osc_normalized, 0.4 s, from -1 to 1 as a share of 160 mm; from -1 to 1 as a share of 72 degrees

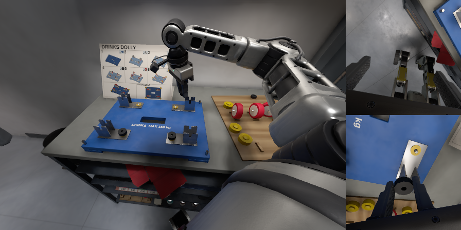R 437 -319 1007, -2 -22 -98, 99 -16 2, 31. L 359 179 1108, 0 0 -100, 0 -100 0, 110. Base. Head -34 42. Camera 110 -47 1258, 62 -42 -67, -56 -83 0

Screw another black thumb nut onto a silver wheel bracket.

[0.148, 0.106, -0.340, -0.033, 0.018, 0.167, 1.00, 0.000, 0.000, 0.000, 0.000, 0.000, 0.000, -1.00, 0.000, 0.000, 0.000, 0.000, 0.000]
